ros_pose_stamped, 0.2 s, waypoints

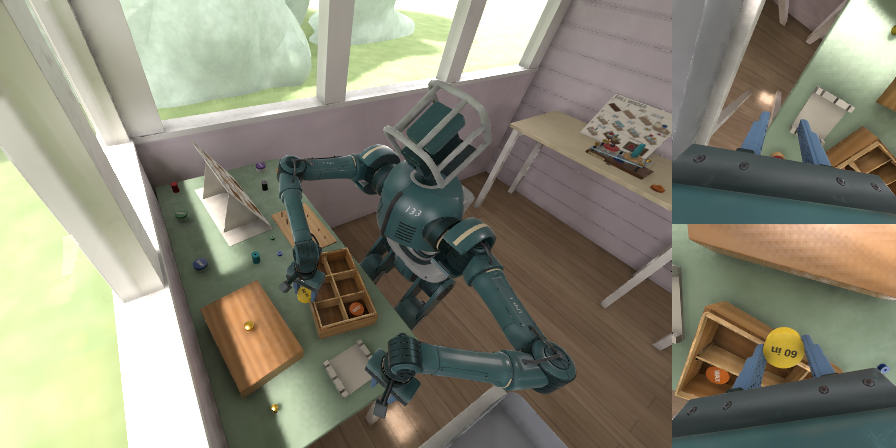R 440 4 97, 0 -1 -100, 55 -84 1, 50. L 412 368 158, 1 -1 -100, 30 -95 1, 40. Base. Camera 685 484 949, -41 -59 -70, -86 51 8
right_pose: {position: {x: 0.4402, y: 0.0039, z: 0.0969}, orientation: {x: 0.958, y: 0.286, z: -0.001, w: 0.004}}
right_gripper: {position: 0.0497}
left_pose: {position: {x: 0.4121, y: 0.3681, z: 0.1577}, orientation: {x: 0.988, y: 0.154, z: 0.004, w: 0.004}}
left_gripper: {position: 0.0400}
base: {forward: 0.0000, left: 0.0000, turn_left: 0.000}

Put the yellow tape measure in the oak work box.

right_pose: {position: {x: 0.4122, y: 0.0439, z: 0.0969}, orientation: {x: 0.959, y: 0.282, z: -0.001, w: 0.004}}
right_gripper: {position: 0.0397}
left_pose: {position: {x: 0.4120, y: 0.3681, z: 0.1578}, orientation: {x: 0.988, y: 0.154, z: 0.004, w: 0.004}}
base: {forward: -0.0001, left: 0.0001, turn_left: 0.000}
